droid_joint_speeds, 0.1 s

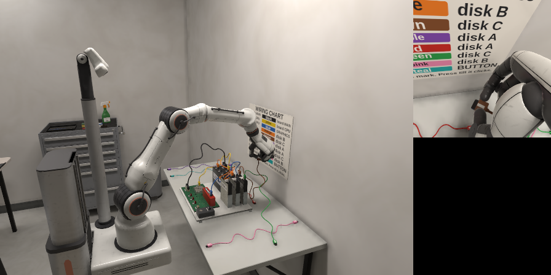R joints -17 29 74 -27 58 46, 768 226 272, -1 38 -92, 83 -51 -22, 7, tips 25 46 155, 26 85 156, 9 64 88, -15 61 79, -32 60 72. Torso joints 485. Base. Camera 32 -931 814, 33 90 -29, 94 -34 -1

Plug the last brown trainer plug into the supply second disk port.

[-0.05, -0.14, 0.20, 0.42, -0.47, -0.83, 1.00, 0.001, 0.019, -0.005, -0.001, -0.020, -0.002, 0.000, 0.000, 0.000, 0.000, 0.000, 0.000, 0.000, 0.000, 0.000, 0.000, 0.000, 0.000, 0.00]
